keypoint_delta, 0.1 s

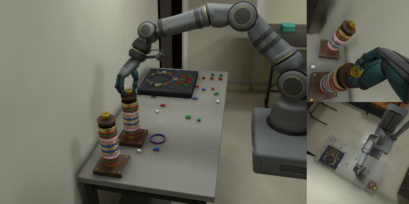R -107 500 1009, 0 100 0, -82 0 -57, 23, tips 13 21 104, 18 58 105, 3 57 105. Base. Camera 709, -2 48 88, 100 4 0

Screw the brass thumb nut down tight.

R500500500490501480510501519t503532486i499478491m500488495 B500500500
